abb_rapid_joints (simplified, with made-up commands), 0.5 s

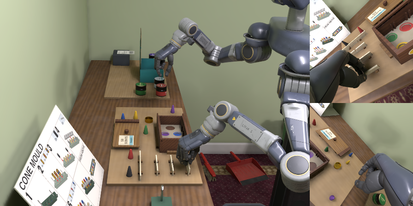R joints 61 72 -57 109 67 -92 20, 481 -249 218, 0 0 -100, 96 27 0, 6, tips 15 32 125, 16 61 125, 6 43 75, -10 40 66, -21 39 60. L joints 71 58 -103 126 25 -78 57, 412 191 43, 0 1 -100, -100 0 0, 0, tips 15 -39 124, 24 -54 126, 7 -54 125, -9 -40 62, -21 -39 56. Torso joints 510. Base. Camera 602 1225 755, -5 -91 -42, -100 4 4
T_ROB_R: MoveAbsJ [60.7,71.7,-56.9,109.3,66.6,-92.0,19.7], v10, fine, tool0;
T_ROB_R: g_MoveTo 5.8;
T_ROB_R: Set_thumb [15.3,31.6,124.7];
T_ROB_R: Set_index [15.8,61.5,124.9];
T_ROB_R: Set_middle [6.0,43.4,74.7];
T_ROB_R: Set_ring [-9.9,39.9,66.0];
T_ROB_R: Set_little [-21.4,39.0,60.0];
T_ROB_L: MoveAbsJ [70.8,57.8,-103.3,125.7,25.4,-78.2,56.8], v10, fine, tool0;
T_ROB_L: g_MoveTo 0.0;
T_ROB_L: Set_thumb [15.5,-39.2,124.1];
T_ROB_L: Set_index [23.9,-53.7,125.5];
T_ROB_L: Set_middle [6.7,-53.8,125.1];
T_ROB_L: Set_ring [-9.5,-40.4,62.0];
T_ROB_L: Set_little [-21.0,-39.5,56.0];
Set_torso [509.8];
Set_base [0.0,0.0,0.0];

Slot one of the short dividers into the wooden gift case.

T_ROB_R: MoveAbsJ [60.7,71.6,-56.9,109.3,66.5,-91.9,19.6], v10, fine, tool0;
T_ROB_R: g_MoveTo 6.0;
T_ROB_R: Set_thumb [15.4,31.7,124.8];
T_ROB_R: Set_index [15.6,61.9,125.0];
T_ROB_R: Set_middle [6.0,43.3,74.7];
T_ROB_R: Set_ring [-9.9,40.2,66.1];
T_ROB_R: Set_little [-21.2,39.0,60.2];
T_ROB_L: MoveAbsJ [64.8,67.1,-89.2,127.5,45.6,-77.2,44.5], v150, fine, tool0;
T_ROB_L: Set_thumb [16.2,-49.1,120.8];
T_ROB_L: Set_index [22.7,-47.1,123.5];
T_ROB_L: Set_middle [6.1,-48.3,122.3];
T_ROB_L: Set_ring [-10.0,-40.8,57.8];
T_ROB_L: Set_little [-21.2,-40.7,53.1];
Set_base [-0.1,-0.1,0.0];
